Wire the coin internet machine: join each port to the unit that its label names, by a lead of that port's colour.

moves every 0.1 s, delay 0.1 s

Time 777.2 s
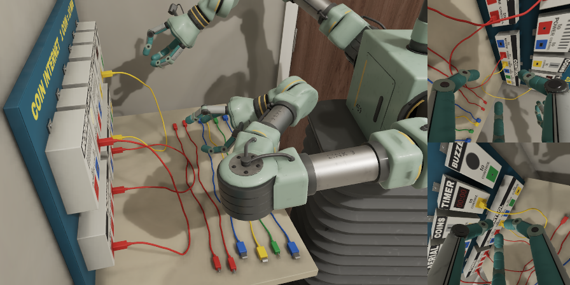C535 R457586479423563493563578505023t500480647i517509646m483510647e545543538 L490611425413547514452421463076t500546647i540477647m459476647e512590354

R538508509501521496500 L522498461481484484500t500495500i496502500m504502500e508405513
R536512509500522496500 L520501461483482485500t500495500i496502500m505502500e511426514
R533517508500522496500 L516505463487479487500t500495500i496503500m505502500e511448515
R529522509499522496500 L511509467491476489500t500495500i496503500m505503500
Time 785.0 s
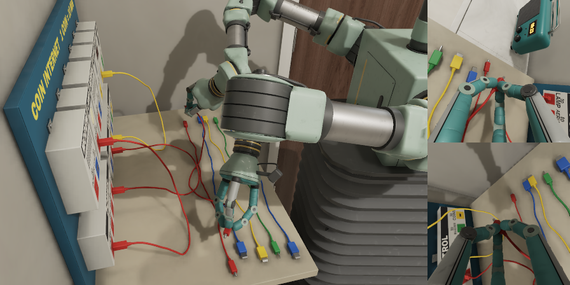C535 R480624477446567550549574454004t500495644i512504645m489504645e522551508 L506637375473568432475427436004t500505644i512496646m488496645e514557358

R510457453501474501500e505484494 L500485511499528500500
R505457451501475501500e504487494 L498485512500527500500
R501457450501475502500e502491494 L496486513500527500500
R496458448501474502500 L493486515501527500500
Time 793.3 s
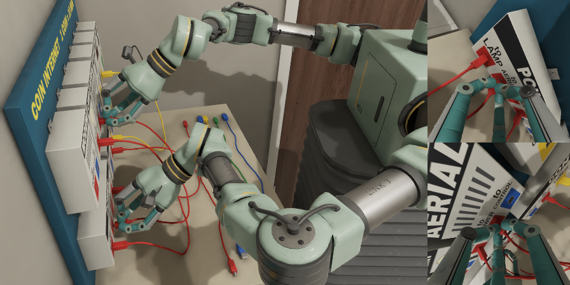C535 R440593411427566482564575516007t500495644i514506646m487506646e513565484 L449632372427565479437424484003t500500641i513494646m487494646e524591322

R503498501t500495500i503502500m497502500 Lt500505501i503498500m497498500
Rt500489501i505504500m495504500 Lt500513503i506496500m494496500
Rt500490502i503503500 Lt500514504i504496501
Rt500492503i501502501m498502501 Lt500512504i501498501m498498501
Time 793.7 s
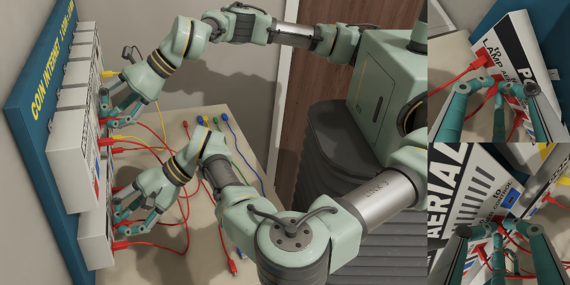C535 R440593411427566483564575516018t500487644i517508646m483508646e513565484 L449632372425563479439423484016t500510643i517491646m483491646e525592322

Rt500496502m500501501 L502498501
Lt500506502
Rt500499500 L501498501500500501500t500507502
R503497502 L505498502500501502500t500508503
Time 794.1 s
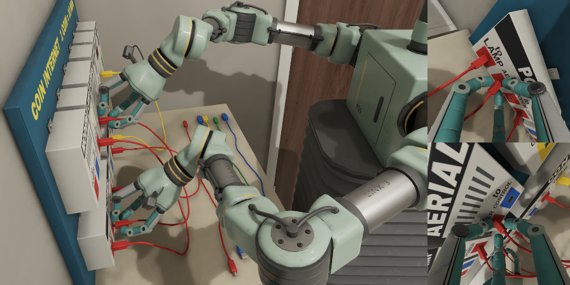C535 R441593411427566483564575516024t500481646i518510647m482510647e514565485 L449632372425563479439422484022t500516645i518490647m482490647e525592322

R505495502t500498500 L510498503501502503500t500508503
R508492503 L516501504500502504500t500508503
R510489503 L520504505500502505500t500499501i496502500m504502500
R509490503 L519507505499501507500t500494500i495502500m505502500
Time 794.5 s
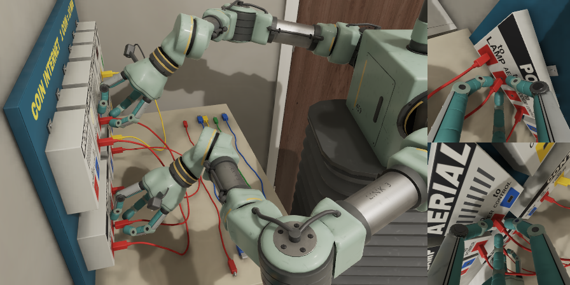C535 R442592411427566483564575516025t500480646i518510647m483510647e514564485 L452632373423561481441421485026t500524648i517490647m482490647e526593320

Rt500501500 L516508504498500508500t500492499i495502500m505502500
R504496502 L510507503498500509500t500493499i495503500m505502500
L505505502497500510500t500494500i495503500m505503500
L502503502497500511500t500495500i495503500m505503500
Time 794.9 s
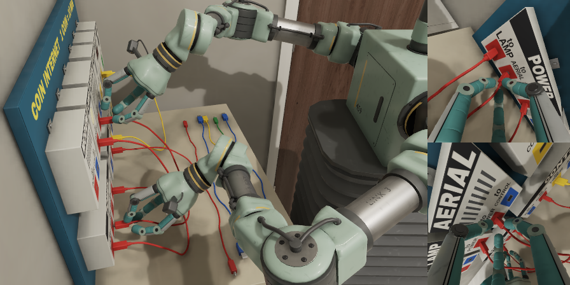C535 R443590412427566482564575516024t500480646i518510647m483510647e514563486 L456635374418554480447416487012t500514647i512493647m488493647e527596319

L501502502497500512500t500495500i495503500m505503500
L501501501497500512500t500500499i495503499m506503499
L501500501497500513500i499501499m506504499
L500498500497500513500m507504499
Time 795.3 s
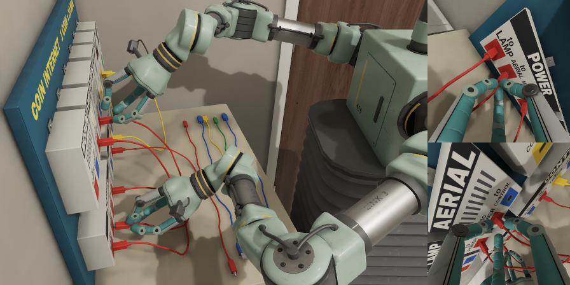C535 R444590412427566483564575516024t500480646i518510647m483510647e514563486 L456636374413544479457410489005t500511647i508495648m491495648e528601320

L499497500497500513500t500499500i496502498m503502498
L499496500497500510500t500492497i487506494m510506493
Lt500486493i479511487m518511486
L499496500t500485491i476513483m523513483
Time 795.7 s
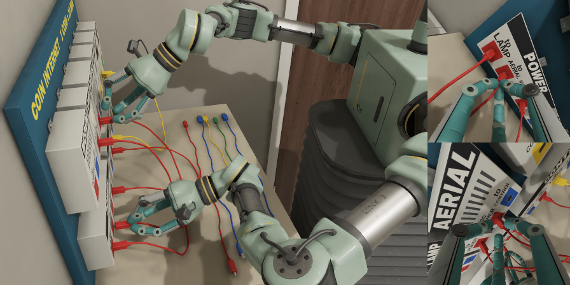C535 R443590412427566483564575516024t500480646i518510647m483510647e514563486 L456635374408533477468406492001t500508645i508497647m492497647e529605320

hold
Lt500489494i480510487m520510487
Lt500493496i485507491m514507491
Lt500498499i490504495m509504495
L498497500i491504496m508503496
L497497500m509503495
L495496499t500496498i489505494m511504494
L492496497i488505494
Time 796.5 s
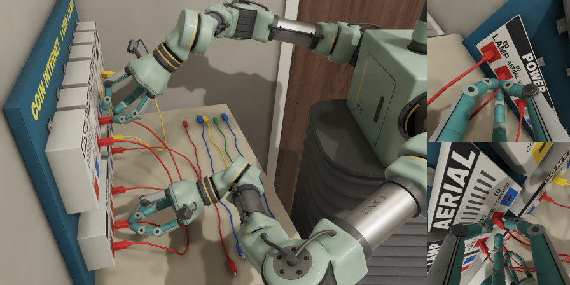C535 R444590412427566483564575516024t500480646i518510647m483510647e514563486 L456635374408531477470405493001t500508645i508497647m492497647e529605320

L490495496t500495498i487506493m513506493
L488496495t500494497i486507492m514506492
L487496494t500493496i485507491m515507491
L486496494t500493496i484508490m516507490
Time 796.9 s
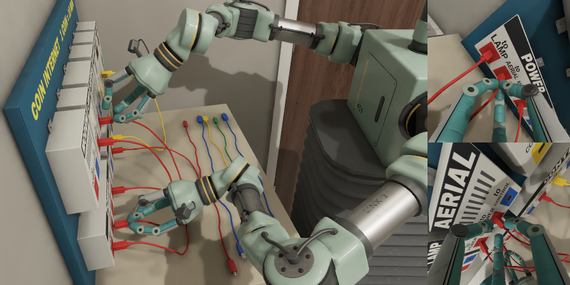C535 R444590412427566482564575516024t500480646i518510647m483510647e514563486 L455634374408531478469405493000t500507645i508497647m492497647e529604320

L485496493t500492496i483509490m517508490
L487497494i482510489m518509489
Lt500493496i483509490m517508490
L488495494t500498499i489506495m511505495
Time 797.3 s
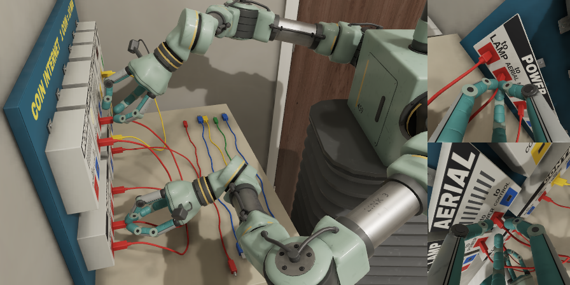C535 R444590412427566482564575516024t500480646i518510647m483510647e514563486 L454635373408532478469405493000t500506644i508496646m492497646e529604320

Lt500499500i491505496m509504496
hold
hold
L495497498
L500499500
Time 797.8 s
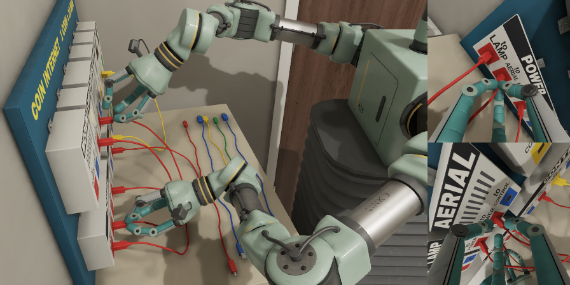C535 R444590412427566482564575516024t500480646i518510647m483510647e514563486 L454634373408532478468405493001t500506644i508495647m492496647e529603320

L502499501t500503500i495503497m505502497
Lt500509501i503499499m498498499
Lt500511502i508495500m493494500
Lt500509502i508495501m492494501
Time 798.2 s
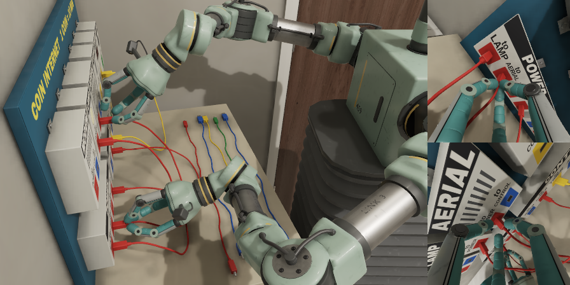C535 R443590412427566483564575516024t500480646i518510647m483510647e514563486 L454635373408531477470405493006t500512645i510495646m490496646e529605320

Lt500505501i507496501m493495501
Li503498500m497498500
hold
hold
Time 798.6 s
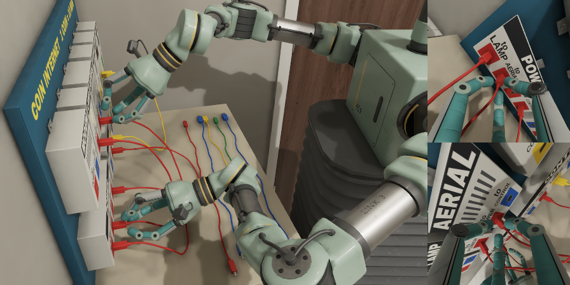C535 R443590412427566483564575516024t500480646i518510647m483510647e514563486 L454634373408531477470405493022t500519647i517491647m483490647e529605320

L502499502
L503498502
L506498503
L508497503
L511496503e500499499
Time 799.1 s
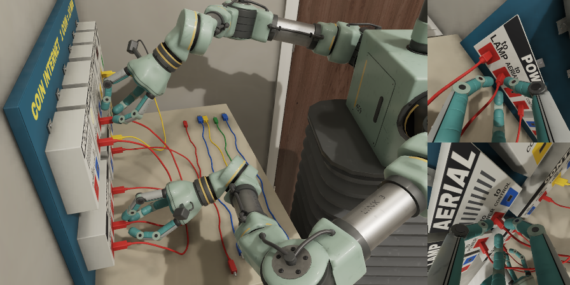C535 R443590412427566483564575516024t500480646i518510647m483510647e514563486 L455634373408531477470405493022t500519647i517490646m484490646e529605320

R503497501i498500499m502499499 L513495503501500499500
R512492503500500499500i499500500m501500500 L516493504501500495500
R523486506500500498500 L518490505502500490500
R537479510500500497500 L522486506504499485500
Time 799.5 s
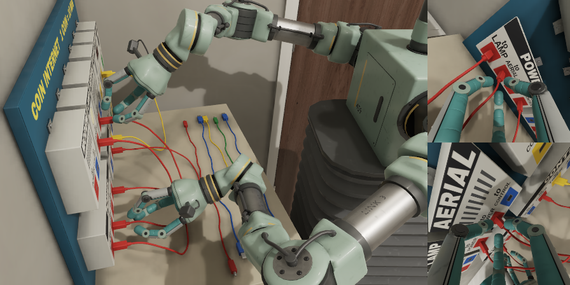C535 R444590412427566483564575516023t500480646i517510646m483510646e514562486 L458634374408532478469405492022t500519647i517490646m484490646e529605320

R548475514501501496500 L528482508505499480500
R556477519501505495500 L534480510506499477500
R561482523501509494500 L541481511506499475500e490471505
R561489530501514494500 L551485514506496475500e486464509
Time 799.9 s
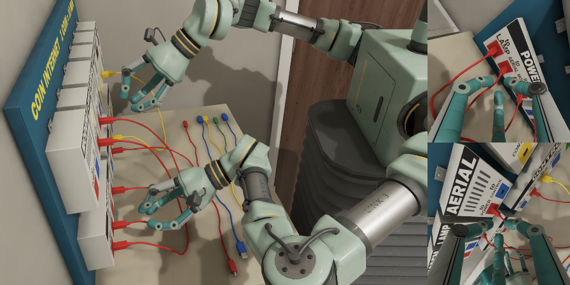C535 R456584415429568483566573516023t500480646i517510647m483510647e517555492 L465630376415549479453413487022t500519647i517490646m484490646e528601320

R557495537501518494500 L560490517506493476500e482454515
R551502543501522494500 L564494519506487480500e477441528
R544509546500524495500 L562497519505481485500e475433538
R538516547500525495500 L556500516503476489500e476432546
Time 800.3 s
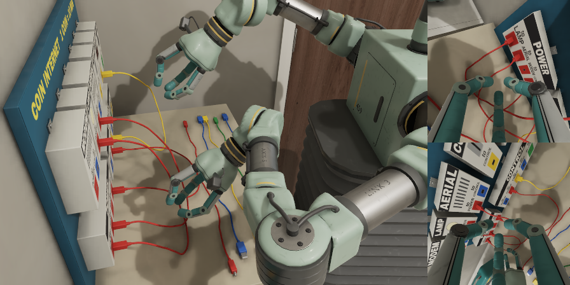C535 R473581425431572495572569506023t500480646i517510647m483510647e523542497 L481627380431569479434428479022t500519647i517490646m484490646e524589323

R532521547500525496500 L548501512502473492500
R527527546500525497500 L541503508501472495500
R522532545500525498500 L534505504501472496500
R516534544500525499500 L526505501501472497500
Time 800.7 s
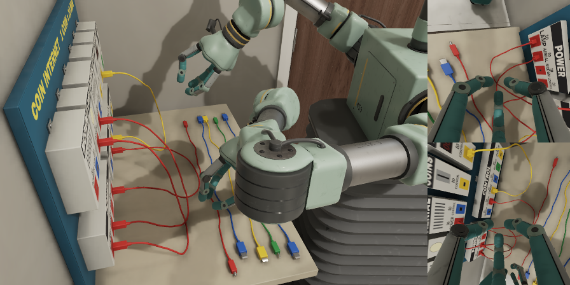C535 R483587439435575512574566487023t500480646i517510647m483510647e528534501 L497628385444576467435435460022t500519647i517490646m484490646e517569337

R510537544500525499500 L519505498502472497500
R502539544500525499500 L512506496502473498500
R496541544500525499500 L507506494502473498500e499495511
R493542544500525499500 L504507492501473499500
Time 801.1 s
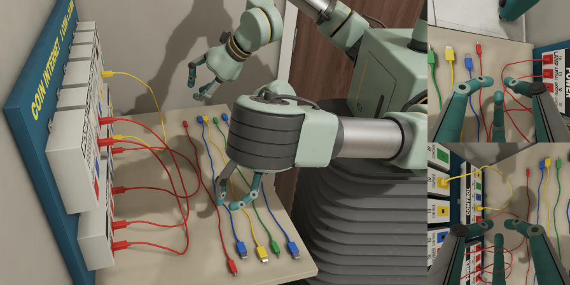C535 R487598453441576527569565468023t500480646i517510647m483510647e529532503 L504630384458578454447438442022t500519647i517490646m484490646e515560347

R491543544500524500500 L502507491501473499500
R490543543500524500500 L502507491500473500500
R490544543501524501500 L502508492499473501500
R490544541502525502500 L501509493497473501500
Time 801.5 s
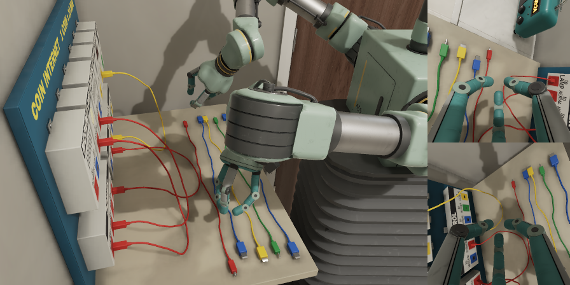C535 R484612466450576541559565452023t500480646i517510647m483510647e527538505 L505633382473579445465439429022t500519647i517490646m484490646e515558350

R489544540503525502500 L500511493495473502500
R488545538503524503500 L499513494494474501500e495507518
R487546536504523503500 L498515493493474501500e494512519
R487546533504522503500e484543498 L498518493493475501500
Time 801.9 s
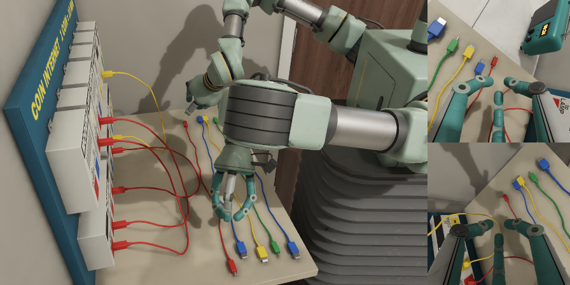C535 R481625479461575554544567440023t500480646i517510647m483510647e523546504 L505636379488577437486436425022t500519647i517490646m484490646e514557355

R487545530504521502500e485549501 L498520492494477501500
R489541527503518502500e487549502 L498520492495479500500
R491535523502516501500 L498519491497481500500
R493528517501513501500 L499517492498484500500
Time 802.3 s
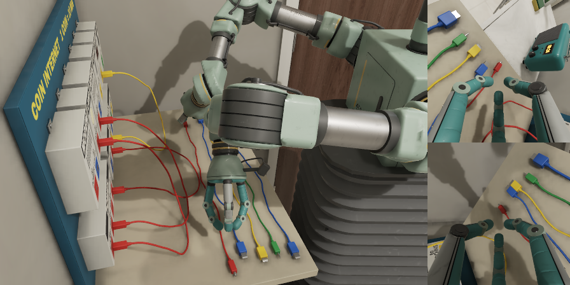C535 R477639489473572564528570434023t500480646i517510647m483510647e519558504 L505642377505572431505431428022t500519647i517490646m484490646e513562359

R495520512501511501500 L500514492499488500500
R497512506 L501509494500492500500
R499505503
R500501501500502500500
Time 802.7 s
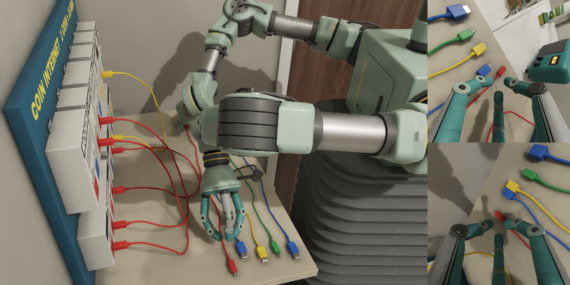C535 R475647493481571568519571432023t500480646i517510647m483510647e517565503 L504647375515571431515429431022t500519647i517490646m484490646e512566359

hold
R501499500
L500499500
hold
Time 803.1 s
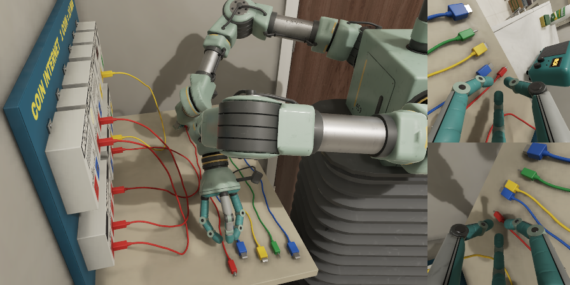C535 R475647494482571568518571432023t500480646i517510647m483510647e517566503 L505647374516571431516430431022t500519647i517490646m484490646e512566359

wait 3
R501498499
L501499499
hold
R501498499
hold
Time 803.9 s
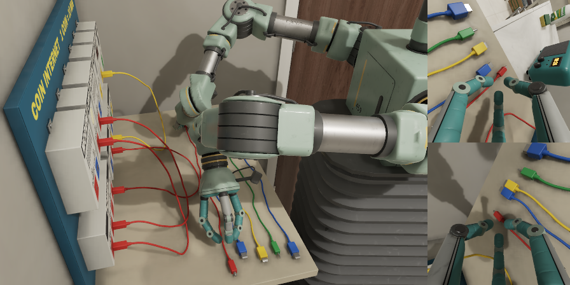C535 R474647494482571568518571432023t500480646i517510647m483510647e517566503 L504647374516571432516430431022t500519647i517490646m484490646e512566359

hold
R500504506500501500500e500513506 L503502490500498500500
R498510512e501523513 L504505482500497500500
R497515519500502500500e502528517 L506509474500496500500
R497517521500502500500 L507510472500496500500
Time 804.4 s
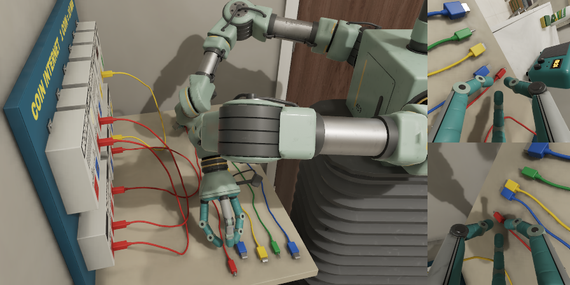C535 R474649495482571569518571432023t500480646i517510647m483510647e517568504 L505648371518571432518430431022t500519647i517490646m484490646e512566357

R497514518 L507509475
R499511514 L505506481
R499506508 L501503487
Rt500503500i496498500m504497500 L497501492
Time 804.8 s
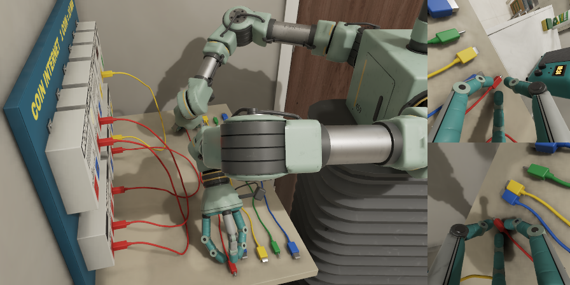C535 R473654501484571569517571431023t500480646i517510647m483510647e518574509 L506651364520571432519430432022t500519647i517490646m484490646e513569350

R501502502t500504500i496498500 L494502495
R501504501t500504500i496498500m504498500 L491503496
Rt500504500i496498500m505498500 L490504497
R501503500t500504500i500501500m500501500 L489505496
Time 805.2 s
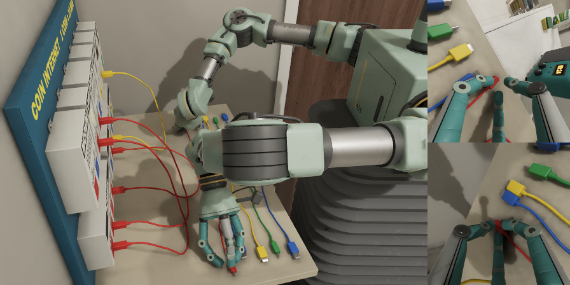C535 R473655501483571569517571431014t500485646i513506646m487506647e518575509 L504652363520571432520430432022t500519647i517492646m484490646e513569349

Rt500504500 L492506497i500497501
Rt500504500 L495507498t500496500i497499501m503502500
Rt500504500 L499508499t500495500i496498501m504503500
Rt500504500 L501508500t500495500i496497501
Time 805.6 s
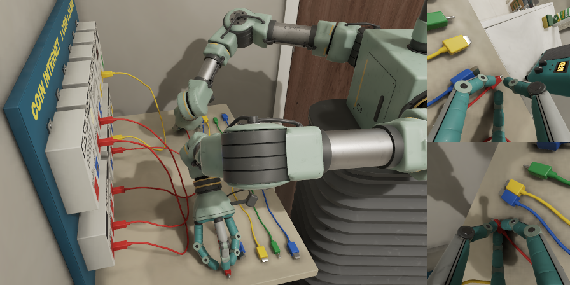C535 R473655501483571569516571431010t500489646i513505646m487505646e518576509 L502653362520571433519430432018t500517647i516496645m485491647e513571349

Rt500502499i497501499m503501499 Lt500495500i496496502m504503500
Rt500506496i491497496m510497495 L501505499t500495500i496495502m504502500
Rt500510494i485494492m516493492 Lt500495500i496494502m504502500
Rt500511493i484493491m516493491 Lt500495500i499496500m500498500
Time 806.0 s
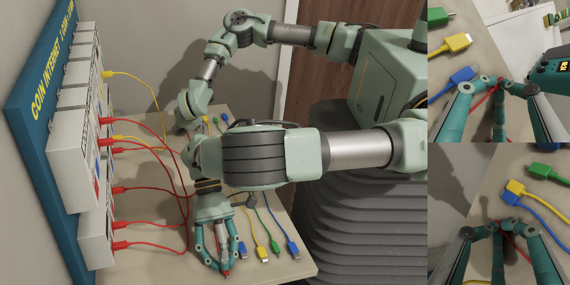C535 R473655501483571569517571431008t500491646i513505645m488505645e518576509 L502655362520571432519430432009t500511647i515497647m489496646e513573349

Rt500510494i484494492m515494492 Lt500496498i491500497m505500498
Lt500491494i485503493m511504494
Lt500488492i480507489m517507490
Li481506490
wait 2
R504488495500497500500 L502491504500502500500
R506476490501493500500 L504480508500504500500
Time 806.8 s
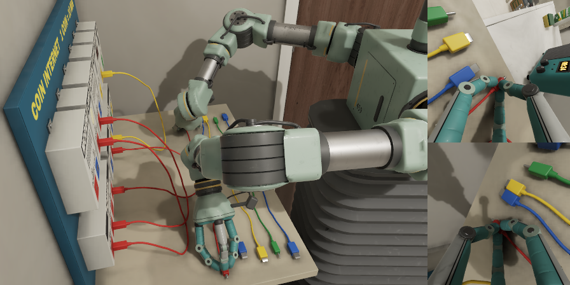C535 R473655501483570569516571432006t500493645i512504645m489504645e518576509 L502655362520571432520429432006t500508645i513497646m490496645e513573349

R508466486502487501500t500507496i484495491m516495491 L507466510500509500500
R510463483503482501500t500505498i483495491 L511457510499514500500t500494497m517507490e504467504
R514469473504478502500 L514455508499518500500
R516477462504475502500m517494491 L514458507499521500500
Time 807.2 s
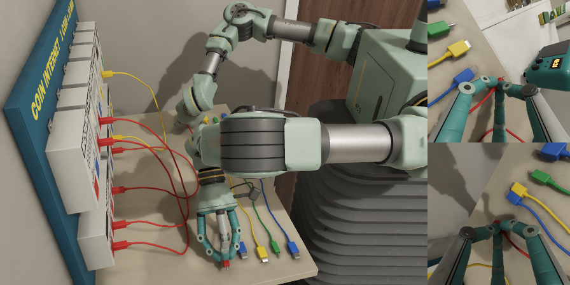C535 R474648498476569568523572434005t500494644i512504645m488504645e518569510 L503648365515571431515429431004t500506644i513497646m490496646e513566350

R518483450504474502500i483495490 L512461506499522500500i481505490m518506490
R518486443504474502500m517495490 L509464504500523500500
R519488438504474502500 L507464503500523500500
R520488436503474502500e491494463 L506464502501523500500i480505489
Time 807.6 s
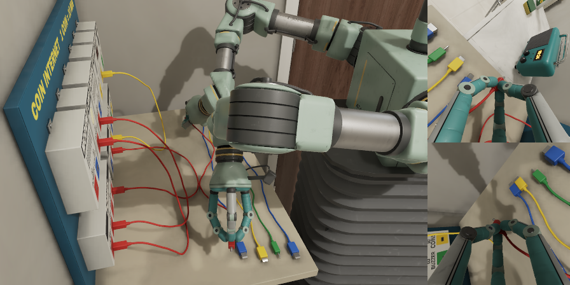C535 R478642486458566562537575445005t500495644i512504645m488504645e518564506 L506636367499570429499429430004t500506644i513497646m490496646e516556351

R520487434502473502500e492496464 L504463501501523500500t500495497e511478486
R520486434501473502500i482495490 L504463499501523500500e512481482
R519486433500473501500t500504498m518495490 L503463499500523500500i480504489
R519486433500473500500 L503463498500523500500t500495498
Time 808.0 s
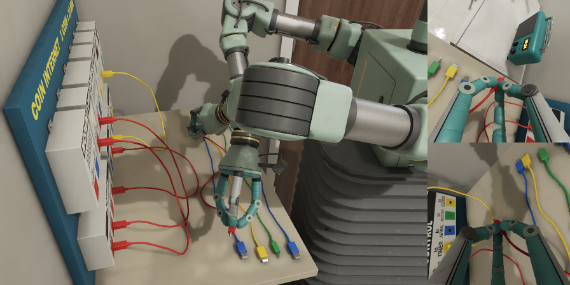C535 R483638466441563550549577460004t500495644i512504645m489504645e516561494 L507626367482571432482429431004t500506644i513497646m490496646e519548347

R519486431499473499500i482496490 L501463498499523500500i480504490m518506490
R519485430499474498500m518496490e497502470 L500464499499523500500
R519485429499474498500 L497464499498523501500m519505489
R518485429499475498500 L493465499498523502500i480504489
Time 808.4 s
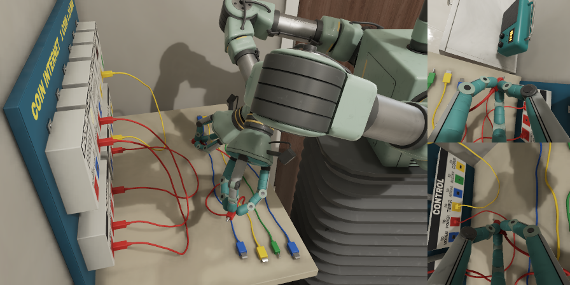C535 R488634445430564531558577474005t500495644i512505645m489505645e515559484 L507615367467571438466429438004t500506644i513496646m489496646e524542341

R518486429500475499500 L489465499497523503500t500496498e516491475
R518487428500476499500 L485466499497522503500
R516488428500476500500e499516468 L481466499496522504500
R513490427499476500500t500503498i482497490 L478467499496522504500
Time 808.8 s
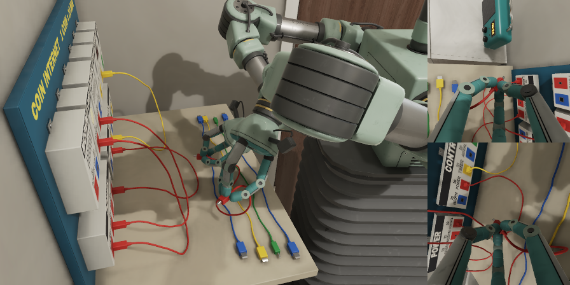C535 R493630423425565513564576490004t500495644i512505645m489505645e514560473 L503605367451569446454427449004t500505644i513496646m490495646e529538334

R505492427499477501500 L474468498496523504500m519505489
R495494428499477501500t500503499m518496490 L470469498497523504500t500497498i479504489e510527462
R478496436499480501500 L465470497498523504500
R461498447499483502500 L460472496498523504500
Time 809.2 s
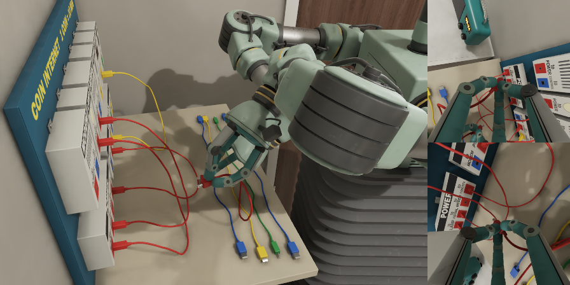C535 R495628400424565494565576505005t500495644i512505645m489505645e514566464 L495595366437565457446424463004t500505644i513496646m490495646e532542324

R445501461499488502500t500502499i481496489 L454479494499523503500t500497499
R434505473 L450487492499522503500m520505489
R431508485499496502500 L449497489499518502500
R433510495 L451504487499514502500t500498499
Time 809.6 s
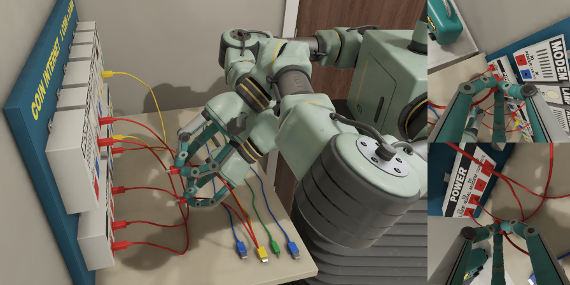C535 R482628385425564483563577515005t500495644i512505645m489505645e513576462 L482589365427563473441422477004t500506645i513496646m490495646e534557313

R440510504499499503500 L456509488499509501500m520505488
R448509511 L462510490
R458507514 L469509493
R467504514t500501499 L475507496i478503488
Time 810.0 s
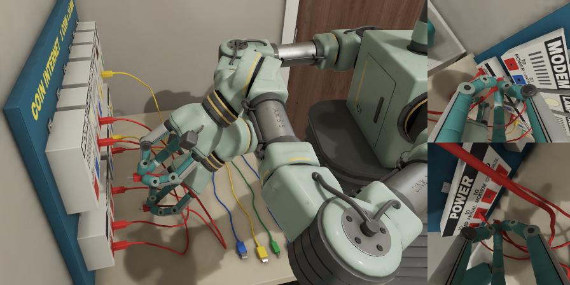C535 R463632383424563482561578515005t500495644i512505645m489505645e513582464 L467591361424563481440422484004t500506645i513496646m490495646e533573310

R479502511m519497489 L484504498
R488500507
Rt500501500
Lm521505488
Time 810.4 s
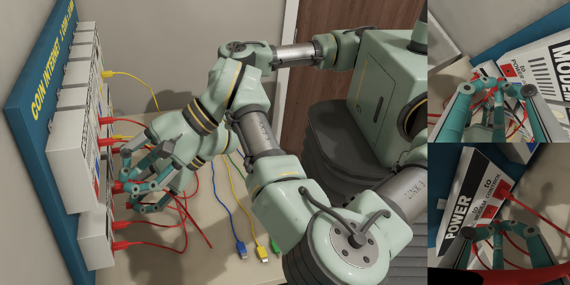C535 R454633387424562481560578515005t500494644i512505645m489505645e513584466 L461593360424562481440422485004t500506645i513496646m490495646e532578310

L501498501
Lt500499499
hold
Ri480496489
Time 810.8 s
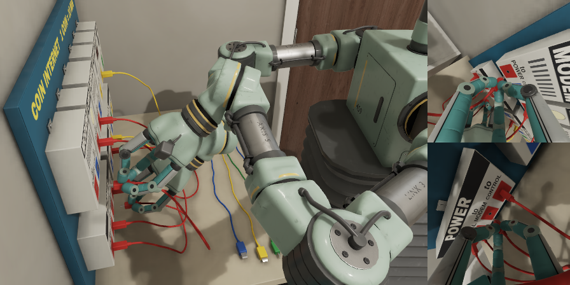C535 R454633387424562481560578515005t500494644i512505645m489505645e513584466 L460593360424562481440422485004t500506645i513496646m490495646e532578310

hold
R502498502 L502498502
L502498503
hold
L502498503
Rm520497489
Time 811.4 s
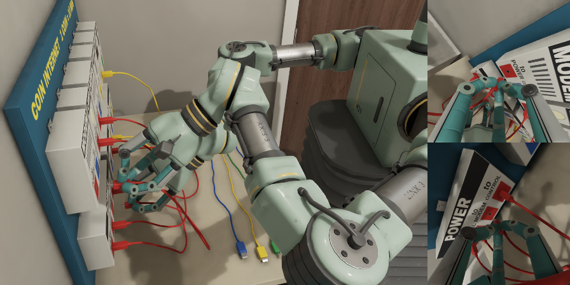C535 R454633387424562481560578515005t500494644i512505645m489505645e513584466 L460593360424562481440422485005t500506644i513496646m490495646e532578310

R502499501
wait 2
R498499500501501497500 L498497501500498496500
R494498499502501494500 L494497500500496492500
R492498498 L491497499
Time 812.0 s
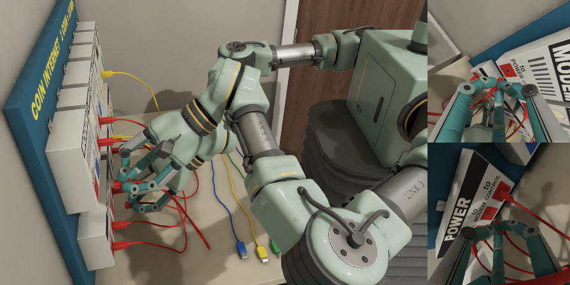C535 R454633387424562482561578515005t500494644i512505645m489505645e513584466 L460593360424562481439422485005t500506644i513496646m490495646e532578311

R491498498 L490498499
R492498499 L491498499
R493498498 L492498499
R493498499 L493498499
